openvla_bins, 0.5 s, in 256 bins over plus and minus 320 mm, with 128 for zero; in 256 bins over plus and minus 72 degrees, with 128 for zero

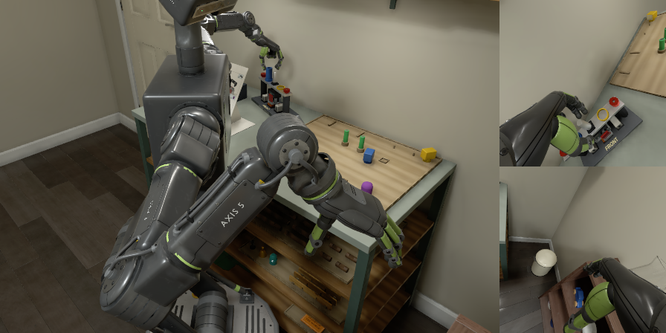R 153 127 609, 1 84 55, 100 0 -2, 96, tips 15 -12 123, 21 106 124, 4 106 125, -13 107 122, -28 104 102. L 91 -433 1716, 3 83 56, -97 16 -20, 41, tips 15 -19 124, 24 -76 126, 6 -75 125, -10 -40 66, -21 -40 59. Base. Camera 801, -1 -84 -55

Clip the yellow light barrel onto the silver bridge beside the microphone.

128 128 128 128 128 128 255 128 128 128 128 128 128 128 128 128 128 128 128 128 128 128 128 168 92 127 183 166 116 128 128 128 128 128 128 128 128 128 128 128 128 128 128 128 128 128 128
